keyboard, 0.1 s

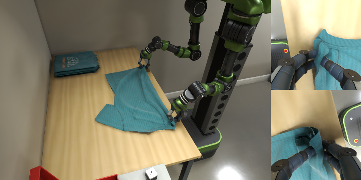R 76 857 1319, -11 99 -4, 99 11 0, 2, tips 0 -9 143, 12 10 148, -12 10 147. L 238 858 759, -12 99 -4, -98 -12 -14, 0, tips 0 11 145, 12 -5 147, -12 -5 147. Base. Camera 1716, 1 64 77, 100 -1 0

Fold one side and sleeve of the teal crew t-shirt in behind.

R> d1 f2 x2 L> d1 f1
